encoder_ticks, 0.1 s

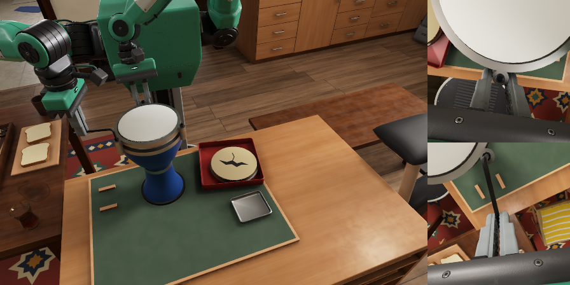R joints 124 45 -105 108 -65 92 -18, 524 -192 321, 1 0 -100, 98 -20 1, 4. L joints 150 -1 -115 120 -60 54 -75, 386 -49 271, 34 3 -94, 7 -100 -1, 18. Torso joints 563. Base. Camera 1113 7 753, -72 14 -68, 23 97 -4
3456,2560,858,3276,1305,3089,1845,4,3758,2038,738,3417,1365,2667,1191,18,563,0,0,2048

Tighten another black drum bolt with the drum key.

3462,2563,854,3288,1314,3083,1913,0,3757,2038,737,3417,1365,2663,1195,0,562,0,0,2048
